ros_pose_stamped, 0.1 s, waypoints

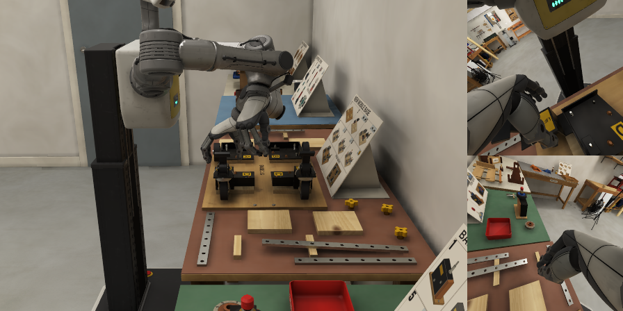R 429 -479 1073, 28 -4 -96, -63 -77 -15, 0, tips 18 45 134, 26 55 136, 6 56 134, -11 55 131. L 307 -219 969, 5 15 -99, 100 -1 5, 82, tips 11 -2 134, 25 -100 135, 7 -100 135, -12 -100 131. Base. Camera 393 -1780 1508, -3 94 -33, 100 3 -2
right_pose: {position: {x: 0.4288, y: -0.4793, z: 1.0728}, orientation: {x: -0.929, y: 0.341, z: -0.139, w: 0.028}}
right_gripper: {position: 0.0000}
right_thumb: {thumb_x: 0.0177, thumb_y: 0.0451, thumb_z: 0.1336}
right_index: {index_x: 0.0256, index_y: 0.0554, index_z: 0.1359}
right_middle: {middle_x: 0.0062, middle_y: 0.0565, middle_z: 0.1344}
right_ring: {ring_x: -0.0111, ring_y: 0.0550, ring_z: 0.1310}
left_pose: {position: {x: 0.3075, y: -0.2194, z: 0.9690}, orientation: {x: -0.706, y: -0.704, z: -0.068, w: 0.036}}
left_gripper: {position: 0.0815}
left_thumb: {thumb_x: 0.0106, thumb_y: -0.0019, thumb_z: 0.1341}
left_index: {index_x: 0.0249, index_y: -0.0997, index_z: 0.1354}
left_middle: {middle_x: 0.0066, middle_y: -0.0996, middle_z: 0.1354}
left_ring: {ring_x: -0.0115, ring_y: -0.0999, ring_z: 0.1311}
base: {forward: 0.0000, left: 0.0000, turn_left: 0.000}

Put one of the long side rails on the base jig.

right_pose: {position: {x: 0.4285, y: -0.4790, z: 1.0731}, orientation: {x: -0.929, y: 0.342, z: -0.140, w: 0.029}}
right_thumb: {thumb_x: 0.0178, thumb_y: 0.0461, thumb_z: 0.1325}
right_index: {index_x: 0.0250, index_y: 0.0531, index_z: 0.1347}
right_ring: {ring_x: -0.0111, ring_y: 0.0545, ring_z: 0.1310}
left_pose: {position: {x: 0.3084, y: -0.2184, z: 0.9688}, orientation: {x: -0.706, y: -0.704, z: -0.067, w: 0.040}}
left_gripper: {position: 0.0826}
left_thumb: {thumb_x: 0.0107, thumb_y: -0.0023, thumb_z: 0.1341}
left_index: {index_x: 0.0250, index_y: -0.0994, index_z: 0.1354}
left_middle: {middle_x: 0.0065, middle_y: -0.1001, middle_z: 0.1354}
left_ring: {ring_x: -0.0115, ring_y: -0.0998, ring_z: 0.1310}
base: {forward: -0.0001, left: 0.0008, turn_left: 0.000}
